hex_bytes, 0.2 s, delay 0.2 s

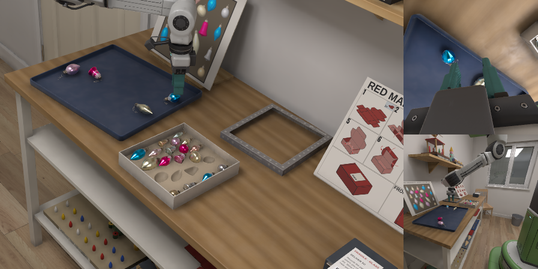R 13 992 1608, 0 100 0, 13 0 -99, 39. Base. Camera 1087, 5 59 81, 100 -9 0

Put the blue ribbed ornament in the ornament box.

7E07938B27F980283E95F800800800
